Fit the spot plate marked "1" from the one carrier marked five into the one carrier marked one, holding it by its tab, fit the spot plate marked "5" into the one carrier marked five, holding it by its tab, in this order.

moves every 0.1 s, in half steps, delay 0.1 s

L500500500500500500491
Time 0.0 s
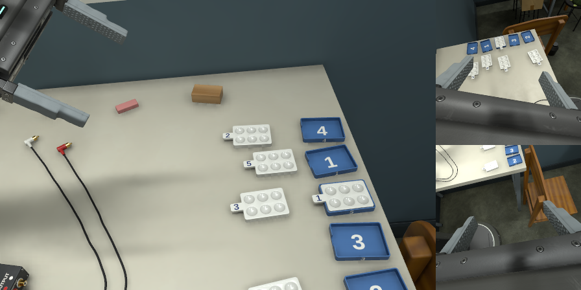C546 R536566202498568573600497505110e512539098 L463567342581558493474526407110e355561337

L506504499
L516510501499498502482
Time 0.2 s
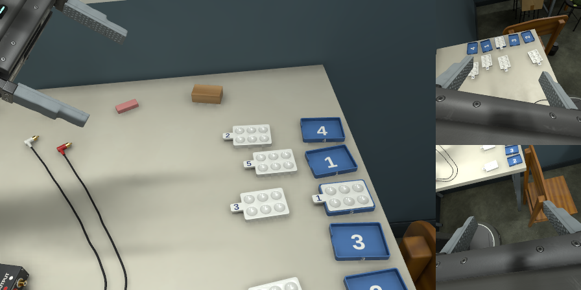C546 R536566202498568573600497505110e512539098 L463567342581558493474526407110e355561337

L531520503499496506500
L546532505497494508490
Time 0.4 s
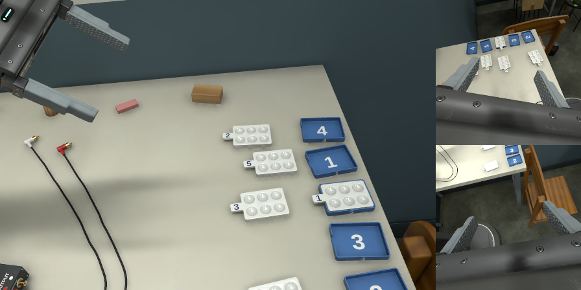C546 R536566202498568573600497505110e512539099 L465568342581558493474525407092e356561338

L563544504495492511500
L577550506494488513491
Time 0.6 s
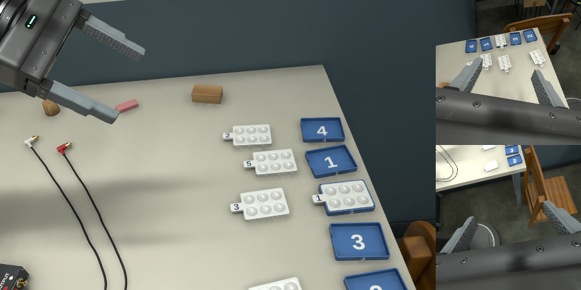C546 R536566202498568573600497505110e512539099 L471572342579561494475523406082e360559341

L585556508495486516500
L587560507493484519491e608476561
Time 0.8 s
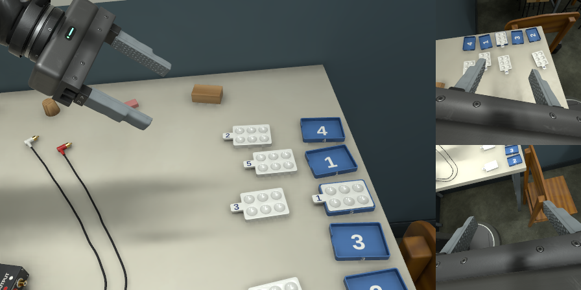C546 R536566202498568573600497505110e512539098 L476576343577564495477521405073e367557347

L588560506492484521500
L587558507492482521491
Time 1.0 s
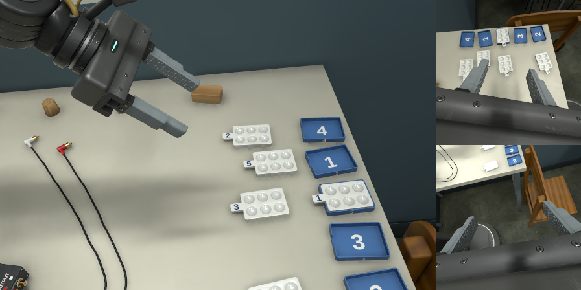C546 R536566202498568573600497505110e512539098 L487584344572570498482516403064e377554353

L585560508493482522500
L584562505493482522490
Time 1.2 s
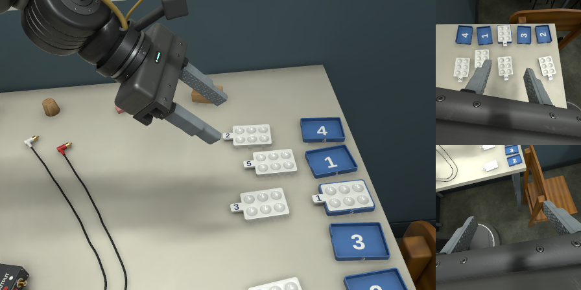C546 R536566202498568573600497505110e512539098 L496590345566575500487512402055e390551358

L582564504492482521500
L581566506492482521491
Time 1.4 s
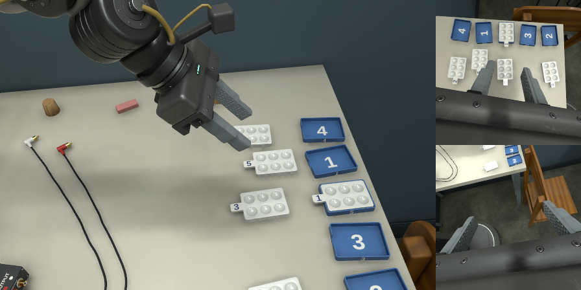C546 R536566202498568573600497505110e512539099 L505596345560580502492508401045e403550361

L578570507493482519500
L574572506494484517500
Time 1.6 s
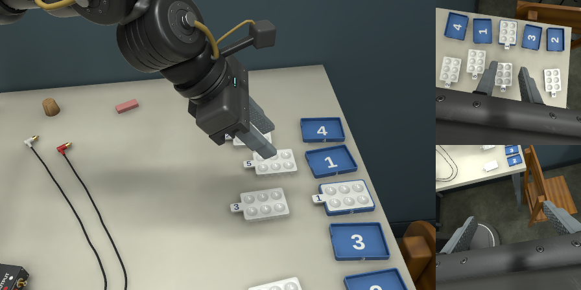C546 R536566202498568573600497505110e512539099 L513603346554584502497505400036e415549363

L570572506495486516500
L562572503495488516500
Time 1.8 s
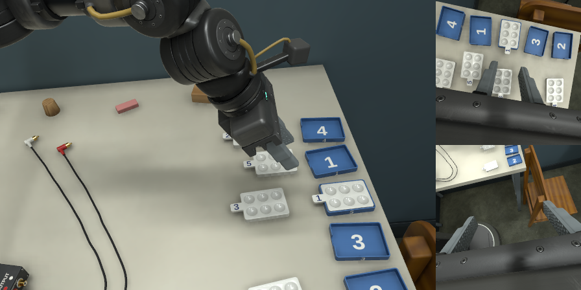C546 R536566202498568573600497505110e512539099 L521611347549587503503502400036e427550363

L550566503495490511500
L538558503499494506500e551510490
